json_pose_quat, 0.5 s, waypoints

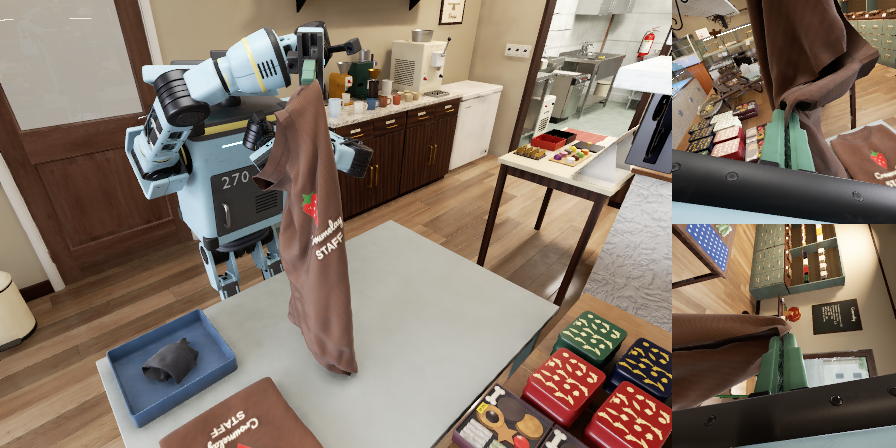R 568 -116 1529, 73 -65 -21, 16 -13 98, 2. L 463 -87 1322, 98 -17 -13, -21 -85 -48, 3. Base. Camera 1108 -527 1649, -64 57 -51, 66 75 0
{"right": {"position": [0.568, -0.116, 1.529], "rotation": [0.575, 0.708, 0.322, 0.255], "gripper": 0.002}, "left": {"position": [0.463, -0.087, 1.322], "rotation": [0.110, -0.707, 0.253, -0.651], "gripper": 0.003}, "base": [0.000, 0.000, 0.000]}

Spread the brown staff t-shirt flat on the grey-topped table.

{"right": {"position": [0.565, -0.133, 1.519], "rotation": [0.548, 0.704, 0.359, 0.274], "gripper": 0.000}, "left": {"position": [0.457, -0.014, 1.373], "rotation": [0.190, -0.669, 0.387, -0.605], "gripper": 0.000}}
